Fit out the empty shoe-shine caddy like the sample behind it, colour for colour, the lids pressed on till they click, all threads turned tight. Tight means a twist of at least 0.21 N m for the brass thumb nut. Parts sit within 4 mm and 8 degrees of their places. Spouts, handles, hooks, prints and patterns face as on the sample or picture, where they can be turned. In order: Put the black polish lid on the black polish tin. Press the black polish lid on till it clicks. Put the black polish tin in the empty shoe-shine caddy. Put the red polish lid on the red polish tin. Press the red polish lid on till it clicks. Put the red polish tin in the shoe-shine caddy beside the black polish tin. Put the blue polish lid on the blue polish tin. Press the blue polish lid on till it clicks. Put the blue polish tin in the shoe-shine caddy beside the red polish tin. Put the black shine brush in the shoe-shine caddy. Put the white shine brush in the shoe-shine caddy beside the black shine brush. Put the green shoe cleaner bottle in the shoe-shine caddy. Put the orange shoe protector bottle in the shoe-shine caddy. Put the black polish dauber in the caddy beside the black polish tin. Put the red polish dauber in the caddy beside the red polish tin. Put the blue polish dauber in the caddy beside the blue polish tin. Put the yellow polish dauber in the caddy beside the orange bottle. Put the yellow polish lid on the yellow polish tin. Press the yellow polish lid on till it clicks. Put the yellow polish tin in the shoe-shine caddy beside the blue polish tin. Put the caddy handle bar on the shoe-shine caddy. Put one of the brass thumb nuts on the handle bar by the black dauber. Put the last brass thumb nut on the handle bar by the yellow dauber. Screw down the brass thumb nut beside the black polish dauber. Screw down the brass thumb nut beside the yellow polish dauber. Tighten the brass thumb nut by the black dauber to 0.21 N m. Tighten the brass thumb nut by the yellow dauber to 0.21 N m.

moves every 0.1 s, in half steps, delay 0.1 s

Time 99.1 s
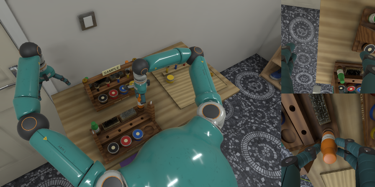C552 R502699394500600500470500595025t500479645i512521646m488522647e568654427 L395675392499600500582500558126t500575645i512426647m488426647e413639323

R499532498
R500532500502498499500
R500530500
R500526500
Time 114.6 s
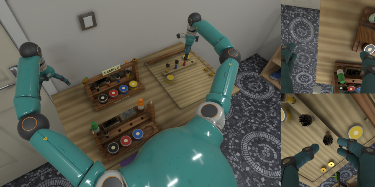C552 R575698485500600500524500597035t500473646i512526647m488526646e608650418 L395675392499600500582500558126t500575645i512426647m488426647e413639323

R500540500
R500544500
R500538500
R500526500
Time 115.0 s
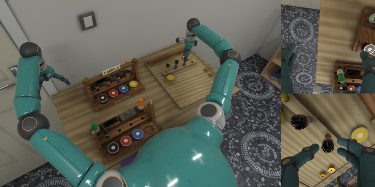C552 R575707484500600500525500597035t500473646i512526647m488526646e609653418 L395675392500600500582500558126t500575645i512426647m488426647e413639323

R500514500
hold
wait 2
R500502500t500505500i500495500m500495500
R500504500
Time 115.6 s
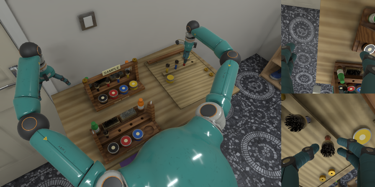C552 R575710485500600500525500597035t500473646i512526647m488526646e609654418 L395675392499600500582500558126t500575645i512426647m488426647e413639323

Rt500505500i500495500
Rt500505500i500495500m500495500
Rt500505500i500495500m500495500
Rt500505500i500495500
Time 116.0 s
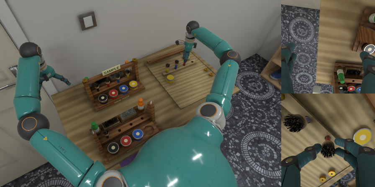C552 R575710485500600500525500597026t500478646i512521647m488521646e609654418 L395675392499600500582500558126t500575645i512426647m488426647e413639323

Rt500505500i500494500m500495500
Rt500501500i500499500m500499500
Rt500505498i500496498m500497499
Rt500509496i500493497m500494498
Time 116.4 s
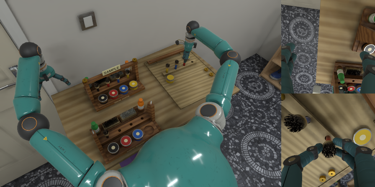C552 R575710484500600500525500597019t500481646i512518647m488518647e609654418 L395675392499600500582500558126t500575645i512426647m488426647e413639323

R500498500t500512495i500491496m500492497
R500492500i500491497
R500476500t500511496m500492497
R499456498i500491497
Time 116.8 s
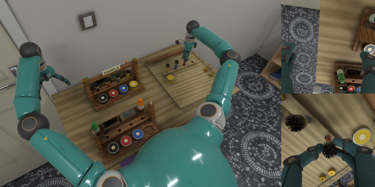C552 R575709485500600500525500597016t500483645i512517647m488517646e609654418 L395675392499600500582500558126t500575645i512426647m488426647e413639323

R494430492
R487412482
R471410459
R453422438
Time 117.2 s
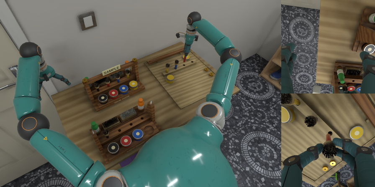C552 R573693482500600500525500597016t500483645i512517647m488517646e609650418 L395675392499600500582500558126t500575645i512426647m488426647e413639323

R440446420
R432470411
R428486406
R426492403e503488495
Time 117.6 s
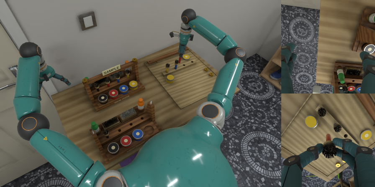C552 R559683464500600501524499597016t500483645i512517647m488517646e611646415 L395675392500600500582500558126t500575645i512426647m488426647e413639323

R426494403498500501500
R426496403
R426496403
R425496401
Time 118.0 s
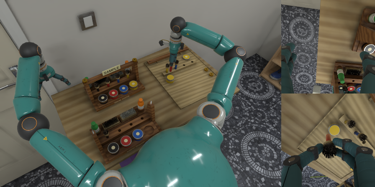C552 R544682443500600501524499597016t500483645i512517647m488517646e610644415 L395675392499600500582500558126t500575645i512426647m488426647e413639323

R426494403
R426494403498500501500e447488518
R426494403
R426494403
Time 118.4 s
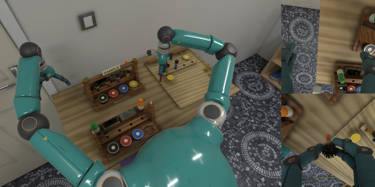C552 R528681423500600501524499597016t500483645i512517647m488517646e601643419 L395675392499600500582500558126t500575645i512426647m488426647e413639323

R427494402
R429494403
R427494402e405480505
R426494403
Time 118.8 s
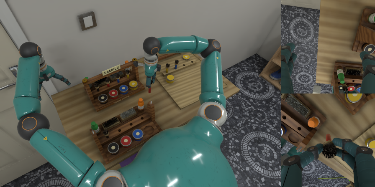C552 R512679402500600500524500597016t500483645i512517647m488517646e583641424 L395675392499600500582500558126t500575645i512426647m488426647e413639323

R426494403
R429496403
R427496402500500503500e393476470
R427498402e397476462
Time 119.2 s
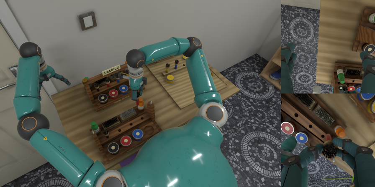C552 R496678381501600500524500597016t500483645i512517647m488517646e560637422 L395675392499600500582500558126t500575645i512426647m488426647e413639323

R430512405e401486458
R435534411e404500455
R449556430e426518468
R464572454e448530481
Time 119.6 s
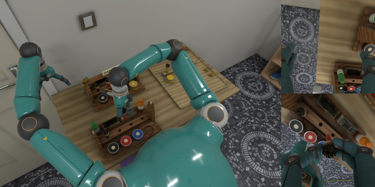C552 R481683361500600500524499597016t500483645i512517647m488517646e537633413 L395675392499600500582500558126t500575645i512426647m488426647e413639323

R483568477
R494548492
R499526498
hold
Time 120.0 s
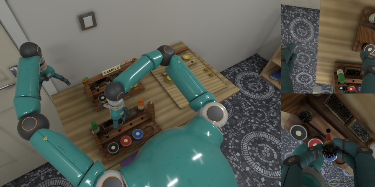C552 R478695357500600500524500597016t500483645i512517647m488517646e529639411 L395675392499600500582500558126t500575645i512426647m488426647e413639323

hold
hold
R491508502502500499500
R484516506503500497500
R485524504
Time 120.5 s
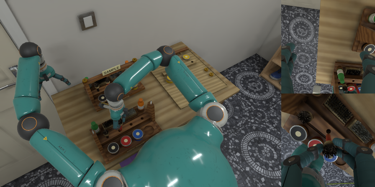C552 R477696357500600500524500597016t500483645i512517647m488517646e529640411 L395675392499600500582500558126t500575645i512426647m488426647e413639323

R491530502502500499500
R498532501
R500532500
R500528500
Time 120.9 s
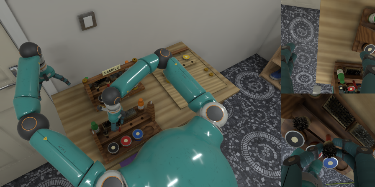C552 R475702358501600501524498597016t500483645i512517647m488517646e527644410 L395675392499600500582500558126t500575645i512426647m488426647e413639323

R500522500
R500512500
hold
R500502500
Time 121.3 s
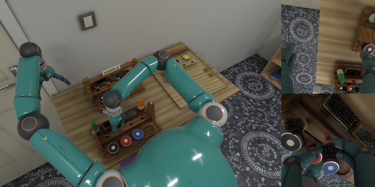C552 R475707358501600501524498597016t500483645i512517647m488517646e526646411 L395675392499600500582500558126t500575645i512426647m488426647e413639323

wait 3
R500500500t500506498i500495499m500496499
Rt500501500i500499500m500499500
R500498500t500498500i500501500m500501500
R500494500t500497500i500503500m500503500
R501478502t500496500i500504500m500504500
R504458507t500492500i500508500m500508500
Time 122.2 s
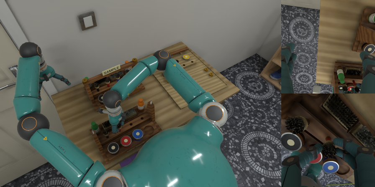C552 R475706358501600501524498597021t500481646i512519647m488518647e526646411 L395675392500600500582500558126t500575645i512426647m488426647e413639323

R516438525m500506500
R533430548
R552444574499498498500m500502500e580476539
R566470594e600490547
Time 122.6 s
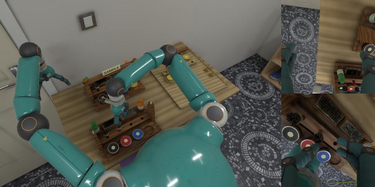C552 R480693365501600502524498597035t500473646i512526647m488525647e533640413 L395675392500600500582500558126t500575645i512426647m488426647e413639323

R572492604
R571504602500498500500
R571508602502496499500
R572508604
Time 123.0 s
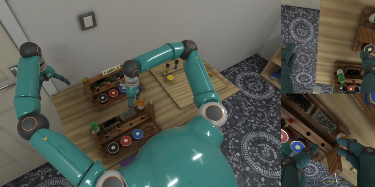C552 R496691386501600501523499597036t500473646i512526647m488526647e556641423 L395675392500600500582500558126t500575645i512426647m488426647e413639323

R572508604502498499500e614512511
R572508604e605508500
R571508602499498498500e600510494
R571508602499496498500e590510489
